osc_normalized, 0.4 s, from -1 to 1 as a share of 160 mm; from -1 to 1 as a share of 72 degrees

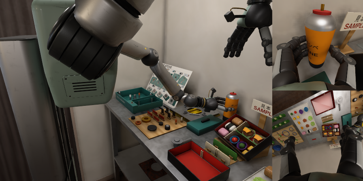R 551 -103 1333, 0 0 -100, 0 100 0, 126, tips 0 -75 145, 23 74 147, 0 74 147, -23 74 147. L 811 252 967, 97 -15 -19, -15 -99 0, 57, tips 0 39 144, 23 -36 146, 0 -35 146, -23 -34 147. Base. Camera 99 -581 1432, 18 92 -34, 98 -20 -3

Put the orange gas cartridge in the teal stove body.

[-0.003, 0.001, 0.001, 0.000, 0.000, 0.000, -1.00, 0.000, 0.000, 0.000, 0.000, 0.000, 0.000, 0.000, 0.000, 0.000, 0.000, 0.000, 0.000, -0.163, 0.136, 0.234, -0.149, 0.080, 0.048, 0.34, 0.000, 0.000, 0.000, 0.000, 0.000, 0.000, 0.000, 0.000, 0.000, 0.000, 0.000, 0.000, 0.000, 0.000, 0.000]
